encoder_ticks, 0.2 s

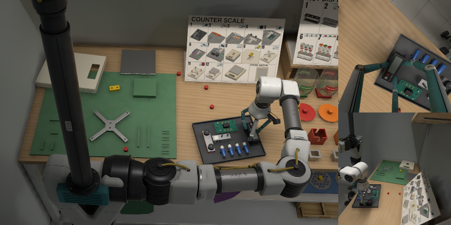R joints 82 88 -79 86 -92 85 75, 466 -571 820, 2 -2 -100, -23 97 -2, 44, tips 0 -25 201, 26 15 199, -24 16 200. Torso joints 257. Base. Camera -440 -217 2161, 59 -1 -81, 5 -100 5
2983,3047,1154,3032,1005,3019,2904,44,0,-25,201,26,15,199,-24,16,200,257,0,0,2048

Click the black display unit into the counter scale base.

2985,3047,1156,3033,1006,3022,2905,29,0,-11,197,21,7,197,-20,7,198,257,0,0,2048
